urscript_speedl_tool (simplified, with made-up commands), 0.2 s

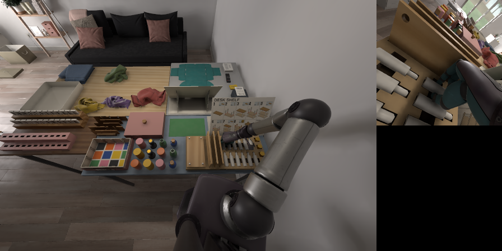R 250 828 362, -14 99 0, -99 -14 -2, 9, tips 16 29 124, 15 63 125, 7 45 63, -10 43 56, -22 41 51. Camera 869, 0 85 53, 100 0 0

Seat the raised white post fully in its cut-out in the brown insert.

speedl(in_tool([0.000, 0.000, 0.000, 0.00, 0.00, 0.00]), a=5)
rq_move(255)
set_thumb([-0.003, -0.020, 0.006])
set_index([-0.006, 0.026, 0.008])
set_middle([0.000, 0.000, 0.000])
set_ring([0.000, 0.000, 0.000])
set_little([0.000, 0.000, 0.000])
